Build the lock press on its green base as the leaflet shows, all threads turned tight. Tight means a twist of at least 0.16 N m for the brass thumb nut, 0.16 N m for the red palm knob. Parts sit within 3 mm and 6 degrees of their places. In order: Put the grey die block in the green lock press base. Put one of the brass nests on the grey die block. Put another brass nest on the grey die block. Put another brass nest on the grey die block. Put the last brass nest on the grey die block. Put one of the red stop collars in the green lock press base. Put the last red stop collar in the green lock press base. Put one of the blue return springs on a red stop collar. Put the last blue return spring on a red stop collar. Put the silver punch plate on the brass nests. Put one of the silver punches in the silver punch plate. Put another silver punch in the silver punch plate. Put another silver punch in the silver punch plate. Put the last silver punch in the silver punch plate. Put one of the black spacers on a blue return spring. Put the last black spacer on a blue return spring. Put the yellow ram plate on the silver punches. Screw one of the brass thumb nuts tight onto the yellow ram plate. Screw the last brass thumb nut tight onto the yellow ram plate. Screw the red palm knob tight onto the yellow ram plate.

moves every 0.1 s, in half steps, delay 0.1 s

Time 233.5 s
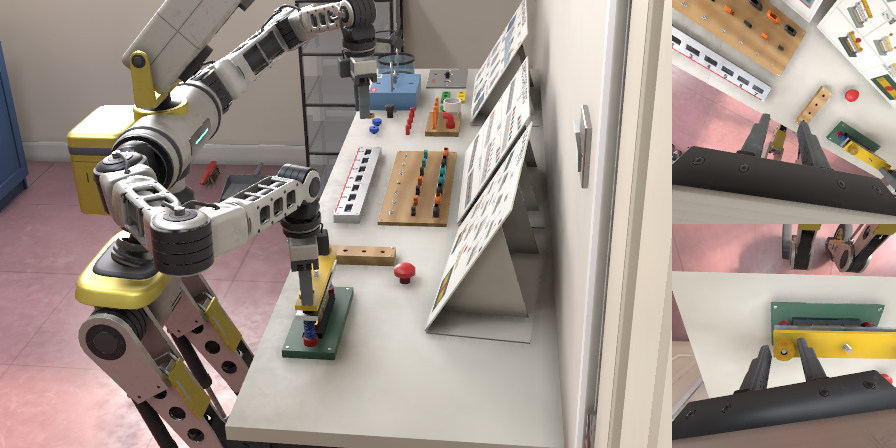C526 R477718617500600501480499598037e438656556 L506676733500600500517500401039e468644790

R500500500500430500500
hold
hold
hold
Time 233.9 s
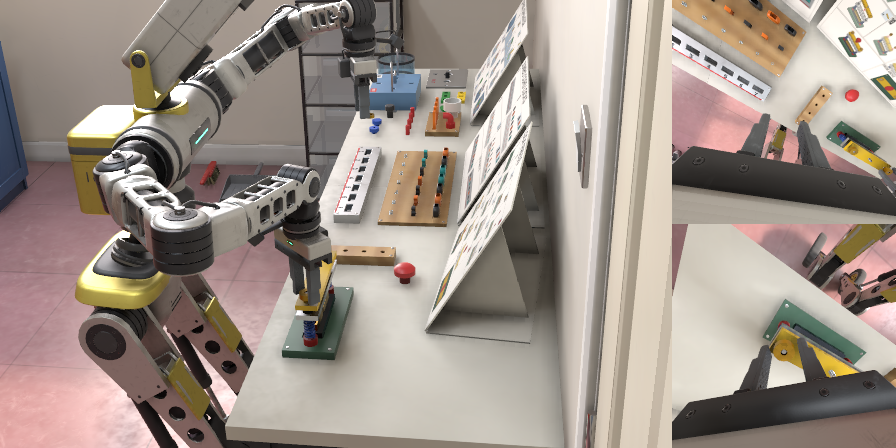C526 R477718617500600500442500581037e439656556 L506676733500600500517500401039e468644790

R500500500500550500463
R500500500500600500500e500496500
R500500500500618500500
R500500500500618500500
